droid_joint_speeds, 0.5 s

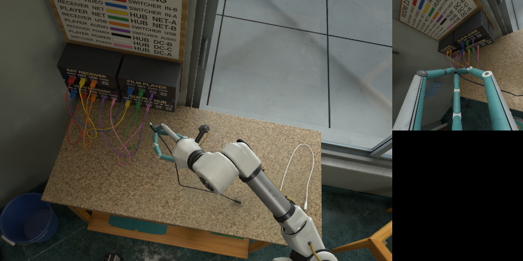R joints 80 68 -55 122 -87 59 9, 514 -83 498, 56 60 -57, -39 -42 -82, 7, tips 0 -15 200, 7 1 199, -7 1 199. Torso joints 448. Base. Camera 83 -176 1419, 45 -2 -89, 12 -99 8

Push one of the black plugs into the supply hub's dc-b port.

[0.02, -0.03, -0.01, 0.00, -0.03, 0.02, 0.04, 0.97, 0.000, 0.000, 0.000, 0.000, 0.000, 0.000, 0.000, 0.000, 0.000, 0.000, 0.000, -0.003, 0.000]
